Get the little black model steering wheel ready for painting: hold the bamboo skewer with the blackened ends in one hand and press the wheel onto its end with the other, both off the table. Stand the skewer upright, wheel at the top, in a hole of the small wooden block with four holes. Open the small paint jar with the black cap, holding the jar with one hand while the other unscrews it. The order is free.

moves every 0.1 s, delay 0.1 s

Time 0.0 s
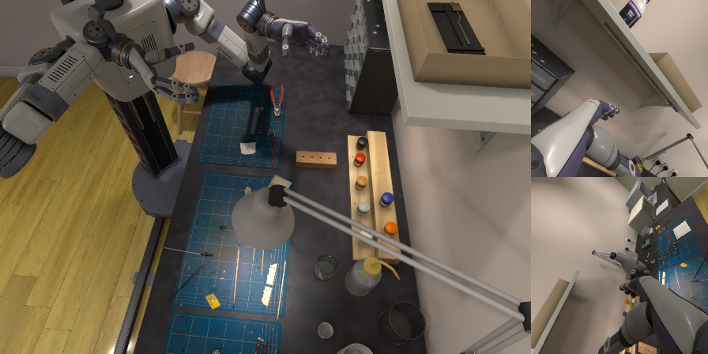C556 R459619402599501514513528405096t515488623i521606624m504606625r487607622l472604602e364633356 L527636442525507403403503475096t515512623i521394624m504394625r487393622l472396602e491710517

hold
R500497500 L500497500
R500490500e500491500 L500490500e501490499
R500482500e500482500 L500482500e500482500
R500477500e500477500 L499477500e500477500
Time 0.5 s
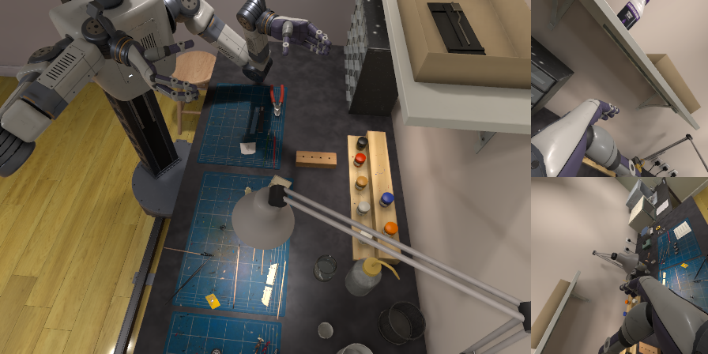C556 R459616401599501514513528405096t515488623i521606624m504606625r487607622l472604602e364631356 L528633442525507403403503475096t515512623i521394624m504394625r487393622l472396602e492708517

R499477500e500478500 L499477500e500478500
R500481500e500480500 L500481500e498481502
R500489500e500487500 L501489500e497488502
hold
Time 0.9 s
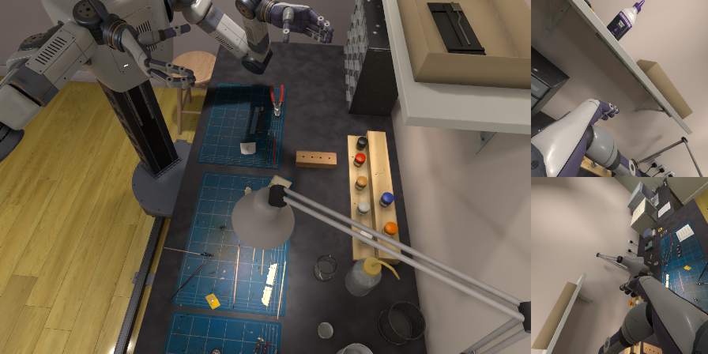C556 R459607402599501514513528405096t515488623i521606624m504606625r487607622l472604602e364622356 L527624442525507403403503475096t515512623i521394624m504394625r487393622l472396602e492698517

hold
hold
hold
R500500500
B502498504
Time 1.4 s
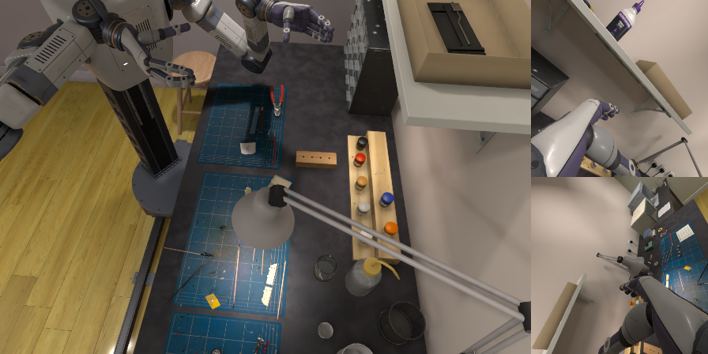C556 R459607401599501514513528405096t515488623i521606624m504606625r487607622l472604602e364621356 L528624442525507403403503475096t515512623i521394624m504394625r487393622l472396602e491698517

B507491515
B513482529
L500501497 B520473544
B525465556
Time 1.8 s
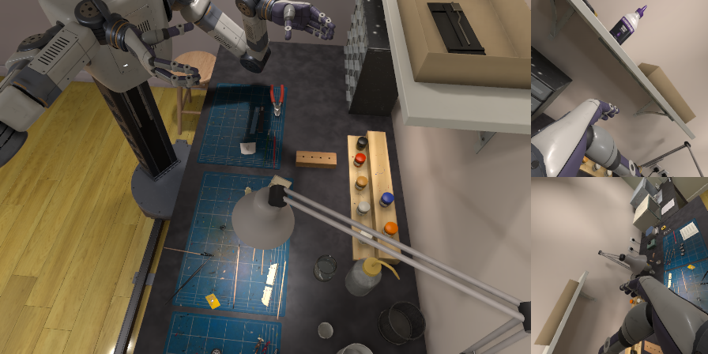C556 R462607402598501518517527405096t515488623i521606624m504606625r487607622l472604602e370621351 L529624445529507405404502471096t515512623i521394624m504394625r487393622l472396602e490698518

B527458565
B528453572
B526451575
B523450575
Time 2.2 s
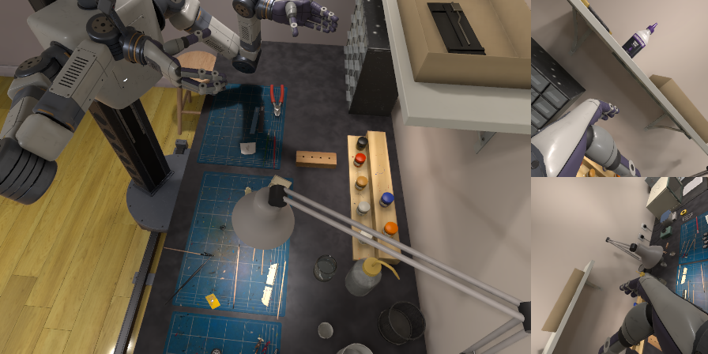C556 R475607397593501536534528410096t515488623i521606624m504606625r487607622l472604602e393621331 L533624452546507411411503454096t515512623i521394624m504394625r487393622l472396602e480698517

B518453570
B513458563
B510465554
B507473542
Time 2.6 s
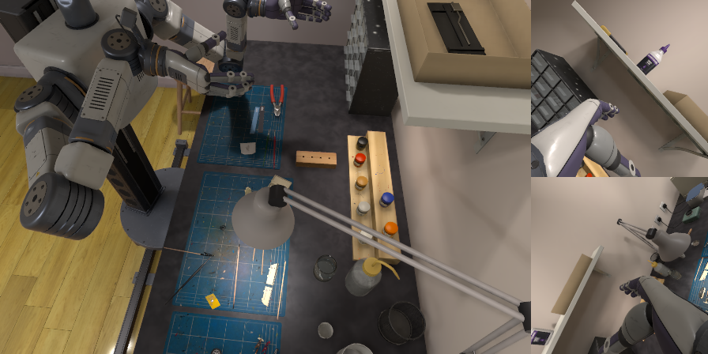C556 R485607397584501554552528419096t515488623i521606624m504606625r487607622l472604602e419621316 L530624463563507423423503437096t515512623i521394624m504394625r487393622l472396602e465698516

B503482527
B501491513
hold
hold
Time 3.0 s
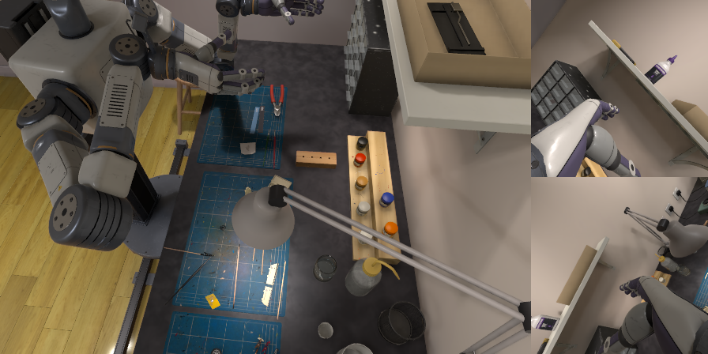C556 R489607398579501562559528424096t515488623i521606624m504606625r487607622l472604602e430621311 L527624468570507429429503430096t515512623i521394624m504394625r487393622l472396602e458698515

hold
hold
hold
hold
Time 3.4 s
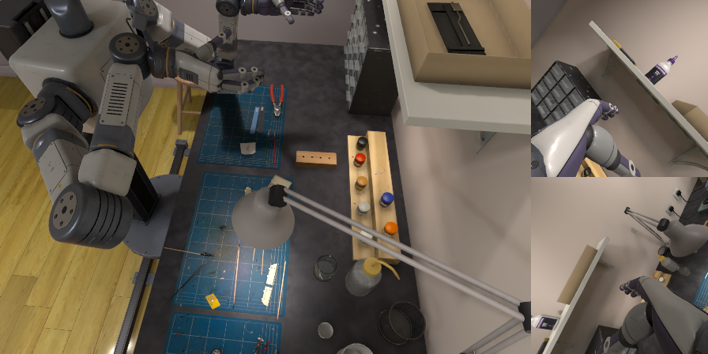C556 R489607399579501562559528424096t515488623i521606624m504606625r487607622l472604602e430621311 L527624469570507429429502430096t515512623i521394624m504394625r487393622l472396602e458698515

hold
hold
L501501500
L505504497500500501500
L513511492500500504500e502499499
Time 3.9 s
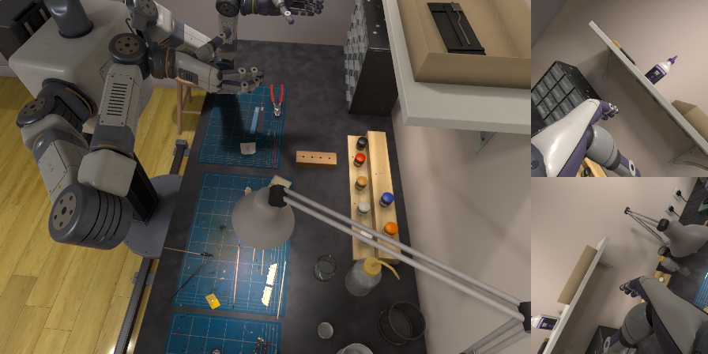C556 R489607399579501562559528424096t515488623i521606624m504606625r487607622l472604602e430621311 L527624468570507429429503430096t515512623i521394624m504394625r487393622l472396602e458698515

L523521486499499507500e503497500
L533532480500499509500e504497499
L539544474501498511500e505497497
L542555471502497513500e506496496
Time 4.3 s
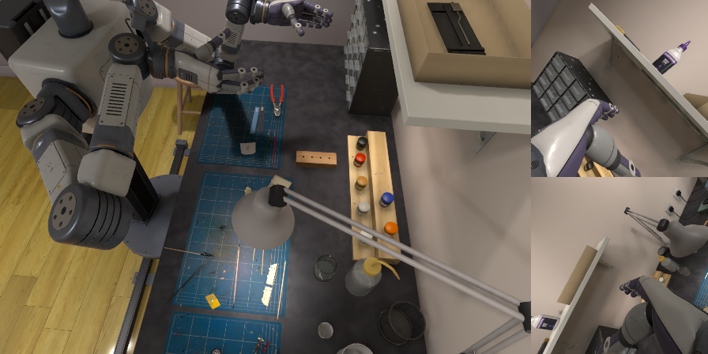C556 R489607399579501562559528424096t515488623i521606624m504606625r487607622l472604602e430621311 L536633463570513430429496429096t515512623i521394624m504394625r487393622l472396602e459697514

L542567470504496513500e506496496
L539576471506495512500e506496497
L535582476508494511500e506495497
L530585483510494510500e506495496
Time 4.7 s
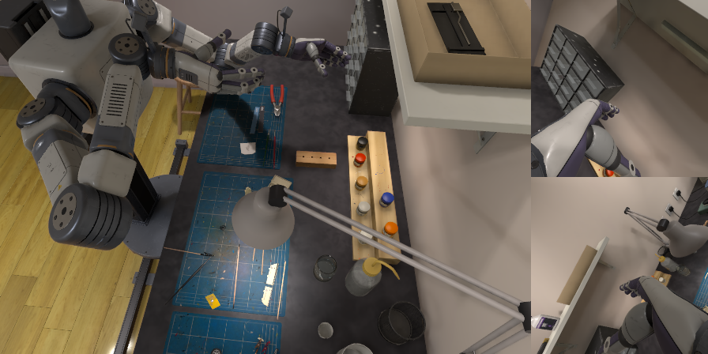C556 R489607399579501562559528424096t515488623i521606624m504606625r487607622l472604602e430621311 L554660451570529434435487425096t515512623i521394624m504394625r487393622l472396602e462696513

L524582490511494508500e505495496
L518574497512494506500e505495497
L513565503511495505500e505496498
L509552506510497503500e504498499
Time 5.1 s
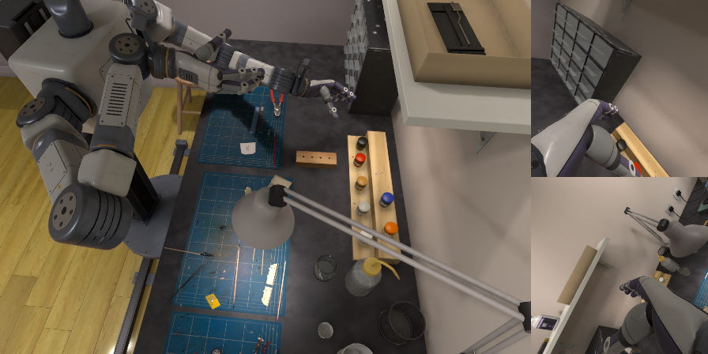C556 R489607399579501562559528424096t515488623i521606624m504606625r487607622l472604602e430621311 L565695446571546446443492418096t515512623i521394624m504394625r487393622l472396602e464694511

L506538507508498502500e502498499
L503523505505498501500e501498499
L501510502
hold
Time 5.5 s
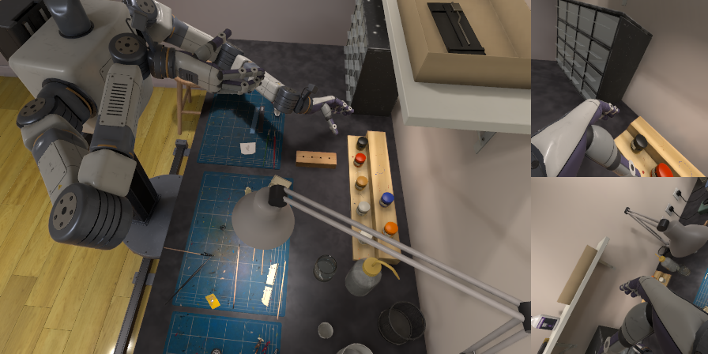C556 R489607399579501562559528424096t515488623i521606624m504606625r487607622l472604602e430621311 L567712449571554455447500416096t515512623i521394624m504394625r487393622l472396602e465693511

hold
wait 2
R500501502501499501500
R500502504503498502500
R499503507505496503500e499500499
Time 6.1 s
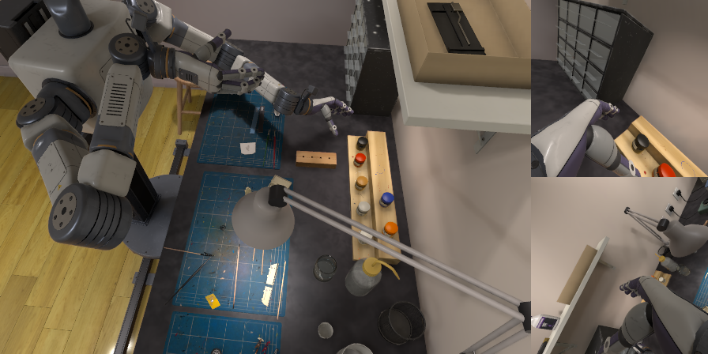C556 R489607399578501562559528425096t515488623i521606624m504606625r487607622l472604602e430621311 L568713449571554455447500415096t515512623i521394624m504394625r487393622l472396602e465693511

R499504509506494503500e496499498
R498504511508493504500e496499498
R497505514510492506500e498500499
R496505516512491508500e498499499
